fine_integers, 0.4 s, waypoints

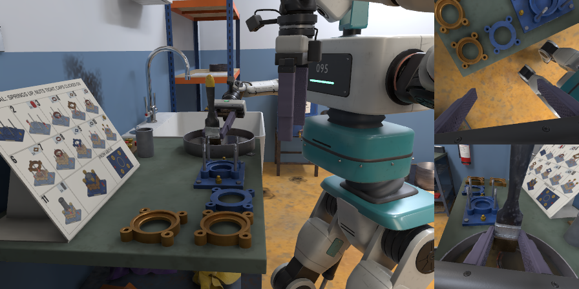R 345 -287 72, 57 70 -44, 77 -64 -1, 50. L 319 164 187, 1 0 -100, -65 -76 -1, 128. Base. Camera 648 726 331, -28 -92 -27, -95 30 -2
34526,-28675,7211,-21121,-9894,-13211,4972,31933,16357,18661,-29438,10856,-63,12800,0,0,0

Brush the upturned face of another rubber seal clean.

39121,-32226,7079,-21108,-10067,-13175,3980,31977,16322,18651,-29436,10857,-60,12800,5,-7,1
